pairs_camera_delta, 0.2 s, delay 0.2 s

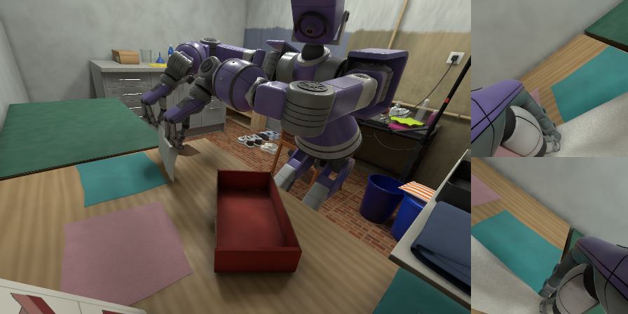R -286 -123 782, -9 88 46, -79 22 -58, 0, tips 13 38 124, 20 49 125, 4 51 126, -12 47 122. L -170 -43 641, -10 89 45, 79 -20 57, 0, tips 16 -42 124, 22 -51 125, 4 -51 126, -13 -47 122. Base. Camera 406, 8 -88 -46

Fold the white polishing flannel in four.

R: position x=+1 y=+0 z=+2 rotation rx=-4.8 ry=-2.9 rz=+4.7 thumb thumb_x=+4 thumb_y=+17 thumb_z=-6 index index_x=-1 index_y=-11 index_z=-5 middle middle_x=+1 middle_y=-6 middle_z=-3 ring ring_x=+0 ring_y=+0 ring_z=+0 | L: position x=+1 y=+0 z=+1 rotation rx=-4.4 ry=-2.7 rz=+4.4 thumb thumb_x=+1 thumb_y=-16 thumb_z=-6 index index_x=-1 index_y=+9 index_z=-4 middle middle_x=+1 middle_y=+7 middle_z=-3 ring ring_x=+0 ring_y=-1 ring_z=+0 | base forward=+0 left=+0 turn_left=+0.0
